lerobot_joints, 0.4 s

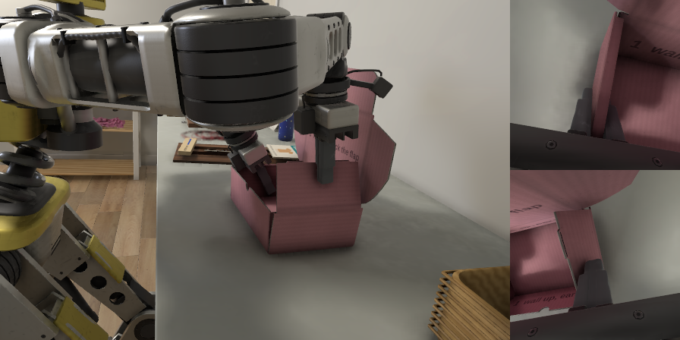R joints 95 49 -85 110 -90 89 -126, 446 -177 917, 16 7 -98, 13 -99 -4, 0. L joints 96 23 -113 122 -127 81 -66, 417 67 806, 52 7 -85, 13 -99 0, 9. Torso joints 310. Base. Camera 215 -724 1098, 20 93 -30, 98 -18 8
{"right_j1.pos": 95.2, "right_j2.pos": 48.8, "right_j3.pos": -85.2, "right_j4.pos": 109.8, "right_j5.pos": -90.1, "right_j6.pos": 89.3, "right_j7.pos": -126.2, "right_grip.pos": 0, "left_j1.pos": 95.8, "left_j2.pos": 23.4, "left_j3.pos": -112.7, "left_j4.pos": 121.6, "left_j5.pos": -126.9, "left_j6.pos": 80.6, "left_j7.pos": -66.1, "left_grip.pos": 8, "t1.pos": 310.1, "forward.pos": 0.0, "left.pos": 0.0, "turn_left.pos": 0.0}

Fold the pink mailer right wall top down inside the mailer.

{"right_j1.pos": 92.8, "right_j2.pos": 47.8, "right_j3.pos": -88.1, "right_j4.pos": 116.5, "right_j5.pos": -102.8, "right_j6.pos": 84.4, "right_j7.pos": -118.4, "right_grip.pos": 55, "left_j1.pos": 94.6, "left_j2.pos": 22.8, "left_j3.pos": -114.4, "left_j4.pos": 121.3, "left_j5.pos": -130.4, "left_j6.pos": 80.5, "left_j7.pos": -64.8, "left_grip.pos": 0, "t1.pos": 310.8, "forward.pos": -0.1, "left.pos": 0.0, "turn_left.pos": 0.0}
